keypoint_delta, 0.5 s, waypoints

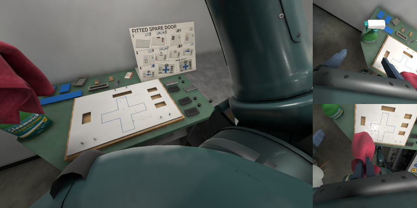R -233 29 128, 0 100 0, 75 -1 66, 8. L -448 108 81, -30 88 36, 78 1 63, 105. Base. Head -31 49. Camera 417, 0 76 65, 100 0 0

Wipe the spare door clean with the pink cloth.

R493529508503499504497499496 B500500500
